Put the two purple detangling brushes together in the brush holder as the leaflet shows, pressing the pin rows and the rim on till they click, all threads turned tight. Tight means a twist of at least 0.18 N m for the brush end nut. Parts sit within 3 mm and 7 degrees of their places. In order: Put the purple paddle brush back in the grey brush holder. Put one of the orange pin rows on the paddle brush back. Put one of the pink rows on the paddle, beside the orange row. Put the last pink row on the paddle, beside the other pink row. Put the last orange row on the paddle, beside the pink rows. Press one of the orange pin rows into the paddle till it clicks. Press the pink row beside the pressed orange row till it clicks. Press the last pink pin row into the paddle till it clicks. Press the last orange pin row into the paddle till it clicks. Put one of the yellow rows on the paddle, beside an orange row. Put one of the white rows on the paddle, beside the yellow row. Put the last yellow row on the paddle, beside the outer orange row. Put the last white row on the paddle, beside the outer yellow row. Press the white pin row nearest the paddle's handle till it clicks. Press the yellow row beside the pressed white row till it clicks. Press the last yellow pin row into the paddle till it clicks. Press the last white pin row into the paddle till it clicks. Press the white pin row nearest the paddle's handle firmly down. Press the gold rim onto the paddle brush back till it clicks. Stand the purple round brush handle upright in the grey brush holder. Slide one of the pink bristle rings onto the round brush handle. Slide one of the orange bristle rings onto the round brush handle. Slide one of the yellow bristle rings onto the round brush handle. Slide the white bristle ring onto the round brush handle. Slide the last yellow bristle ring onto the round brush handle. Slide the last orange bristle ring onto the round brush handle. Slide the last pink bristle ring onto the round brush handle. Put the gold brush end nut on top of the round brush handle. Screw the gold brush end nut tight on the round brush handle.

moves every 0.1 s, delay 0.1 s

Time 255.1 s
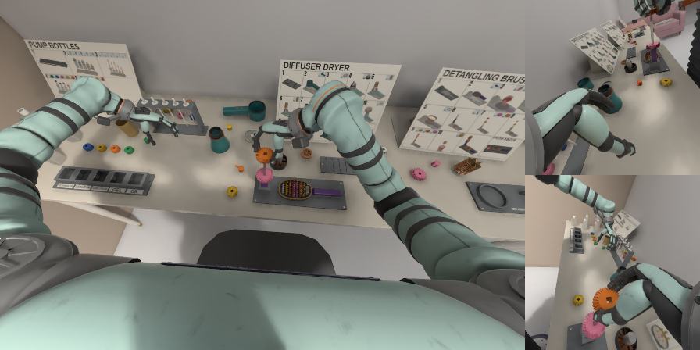C562 R501595314472591471429501571042t513510605i517563605m504565605e581600281 L414621349519592466412501453067t512500604i518421605m504422605e384566284

hold
Ri499491498m500494499
R501498499
hold
hold
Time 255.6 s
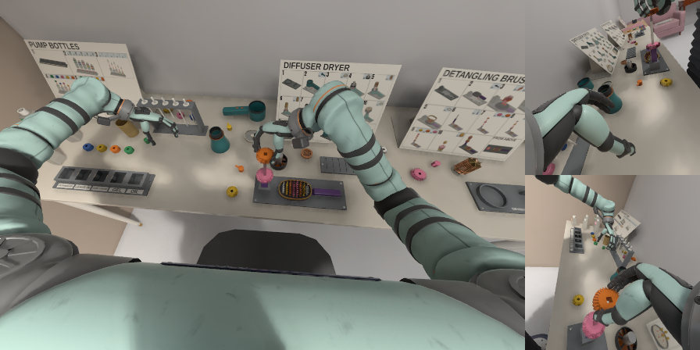C562 R501595314472591471429501571042t513510605i517564605m503565605e581600281 L414621349519592466412501453067t512500604i518421605m504422605e384566284

R500501500
R500504500
R500507500501500500500
R500510500
R501512499t500518497i500490498m501493498
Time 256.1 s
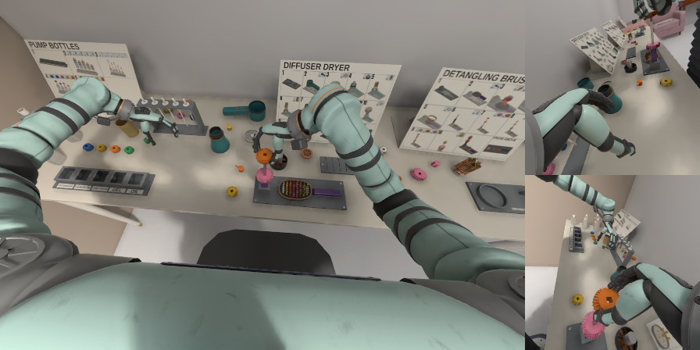C562 R501597315472592472429500571042t513510605i517564605m503565605e580601280 L414621349519592466412501453067t512500604i518421605m504422605e384566284

R501515499t500520497i500488498m501492498
R501523499t500522496i500487497m501491498e494515483
R501530499e493518478
R501534499e494517477
R501534499e495514477
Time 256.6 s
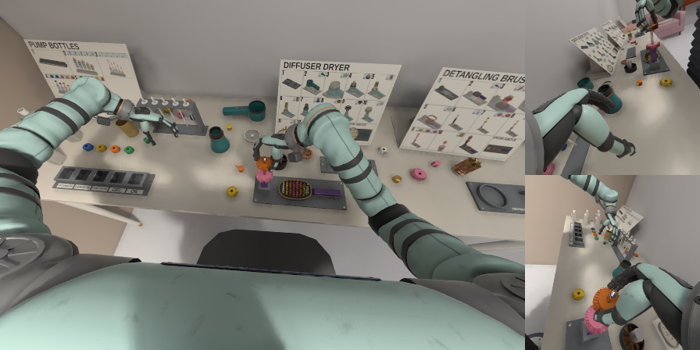C562 R501609315472592471429500571042t512510605i517563605m504565605e578608272 L414621349519592466412501453067t512500604i518421605m504422605e384566284

R501525498e496510484
R501513498
R501505499
hold
hold
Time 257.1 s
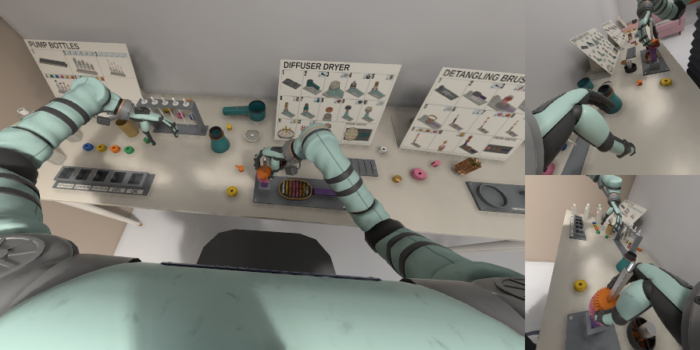C562 R501621315472592472429500571042t512510605i518563605m504565605e576613264 L414621349519592466412501453067t512500604i518421605m504422605e384566284

Rt501517498i500491499m500493499
Rt500506500i500497500m500498500
Rt500499500i500501500m500501500
Rt500499500m500501500
Rt500499500i500502500m500502500
Rt500498500i500502500m500503500
Rt500495500i500508500m500506500
Rt500493500i500510500m500508500
Rt500496500
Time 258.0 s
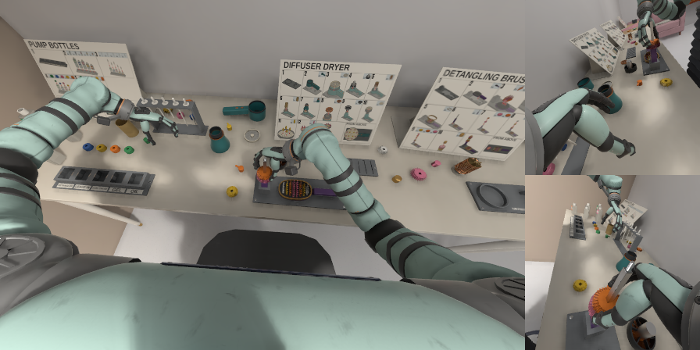C562 R501621315472592472430500571053t513505605i518570605m504570605e576613264 L414621349519592466412501453067t512500604i518421605m504422605e384566284

Rt500499500
Rt500501500
Rm499501500
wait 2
R503495501 L507501494500499500500t500497500i500502500m500501500
R506489504 L515505489500498500500t501490501i499506501m500503500
R512481509 L526509483501497500500t500497500i500502500m500501500
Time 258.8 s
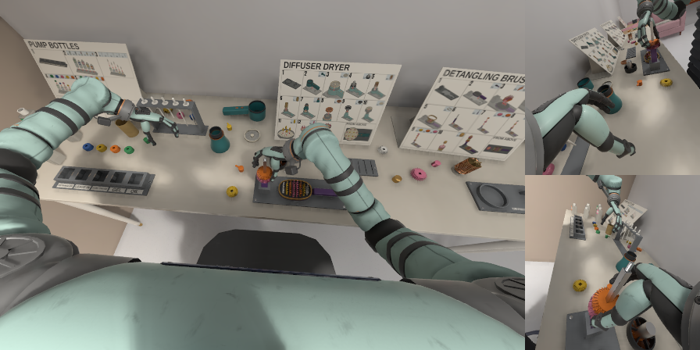C562 R501620315472592472430500571060t513503605i518576605m503576605e577612265 L415622348519592466412501453066t512500604i518422605m504422605e383566283

R519477515 L535512477501496500500t500490500i500507500m500504500
R530482518 L540514474500495500500t500502500i500499500m500501500
R539489518e520489504 L543516473500495500500t500503500
R546498517e521493496 L543516472500495500500i500497500
R549506515e522495492 L543516471500495500500
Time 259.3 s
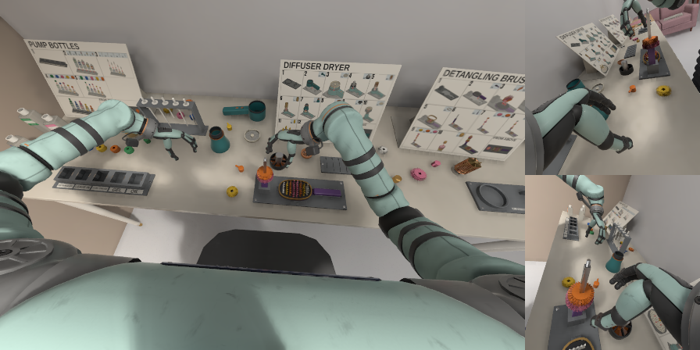C562 R514612324472592472429500571060t513503605i518576605m503576605e585606271 L433630336521592468416500446057t513494605i518426606m504425605e379569275

R551509513e521496491 L543516471501495500500
R551509513e520495492 L542516472501495500500
R551509514e518493494 L541516473500495500500
R551510514e515492496 L538514476500495499500
R549509513e513492498 L529510482501497499500
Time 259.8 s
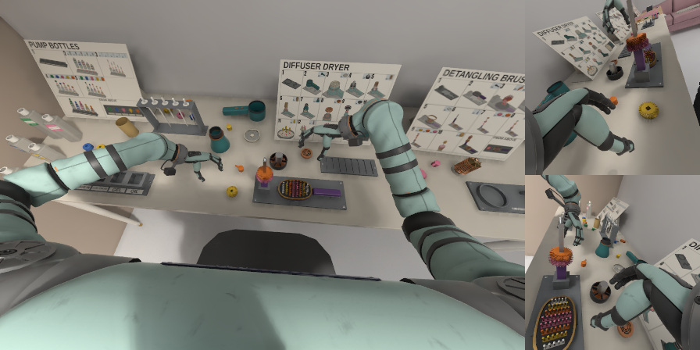C562 R542616332471591472429500571060t513503605i518576605m503576605e596603266 L456639321523593470421500438060t513497605i518425606m504424605e379574273

R545508512e511492501 L518506487501498500500
R534506509 L509502493
R522503505
R510500502
hold
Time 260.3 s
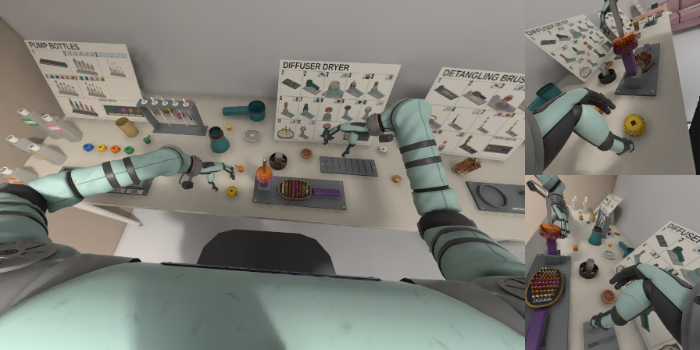C562 R563621338471591472429500571061t513503605i518576605m503576605e602600266 L465643316524593472424500435060t513497605i518425606m504424605e381579273

hold
hold
R500499499
L499499499
R499499499
R499499499
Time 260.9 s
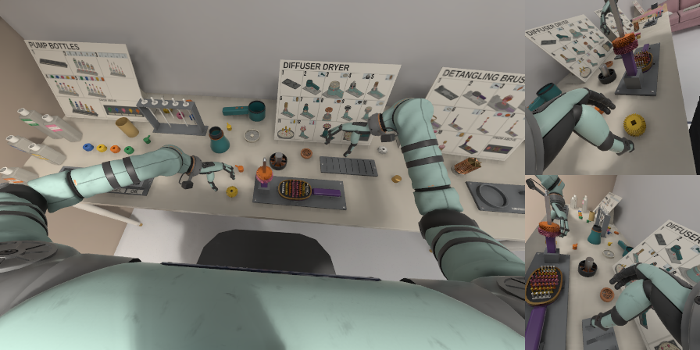C562 R563621339472592472429500571061t513503605i518576605m503576605e602599266 L465643316525593472424501435060t513497605i518425606m504424605e381578272

L500499499
hold
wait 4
L503502497500498500500
L506506495500495500500
L509511492499493500500
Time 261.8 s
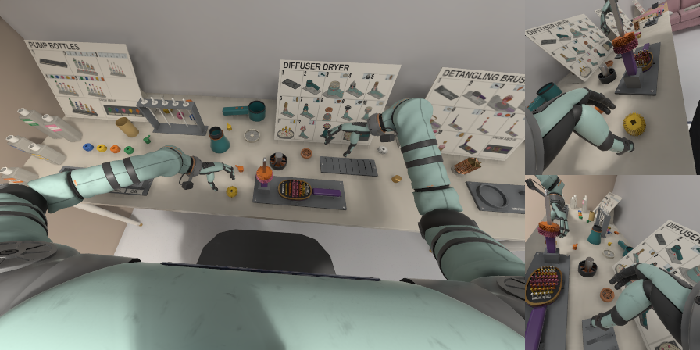C562 R563621339472592472429500571061t513503605i518576605m503576605e602599266 L465644316525593472424501434060t513497605i518425606m504424605e381579272

L511514490499492500500
L509514492500493500500
L507512494
L504509496
L502505497
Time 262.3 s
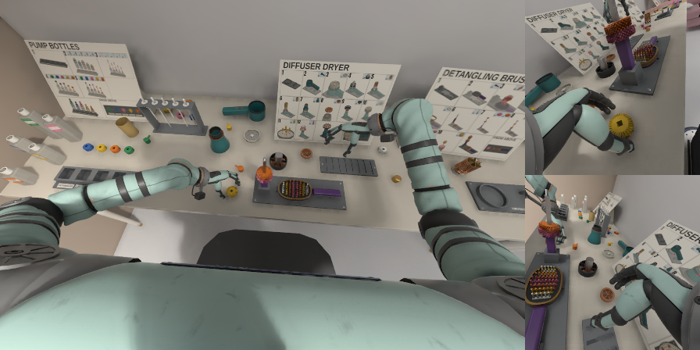C562 R563621339472592472430500571061t513503605i518576605m503576605e602599266 L470651312528592474432500426060t513497605i518425606m504424605e384587268

L501502498
hold
L500500499500500501500
hold
hold
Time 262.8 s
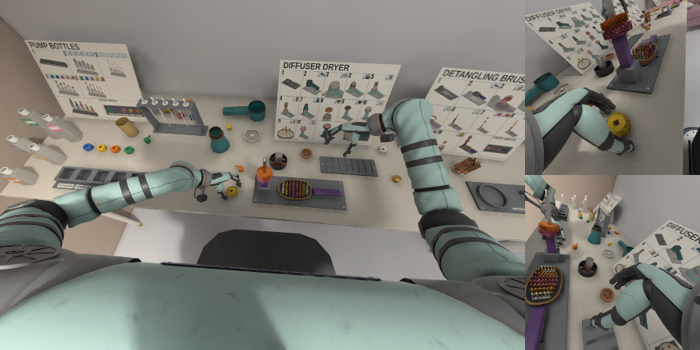C562 R563621339472592472430500571061t513503605i518576605m503576605e602599266 L471653312528593475433500426060t513497605i518425606m504425605e385588268

Lt500498500i500502500m500503501
Lt500496500i500504500m500505501
Li500504500m500505500
Lt500496500i500504500
L499501498t500496500i500504500m499505500
Lt500496500i500504500m499505500
Lt500496500i500505500
